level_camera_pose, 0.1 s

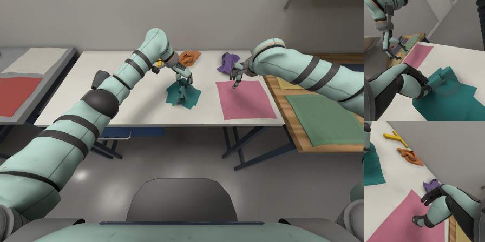R 228 381 417, 0 100 1, 0 -1 100, 36, tips 13 15 104, 18 63 105, 3 64 105. L 8 414 426, -1 100 0, -99 -1 16, 0, tips 14 -35 103, 18 -47 105, 4 -48 105. Base. Head 0 50. Camera 1306, 0 87 50, 100 0 0
R557595354500600501500499600036t500500500i500500500m500500500 L502604357499600500401499516000t500500500i500500500m500500500 B500500500 E500500

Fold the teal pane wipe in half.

Ri500499500 L501598355500600500401500515000t500486494i499510496m500505498
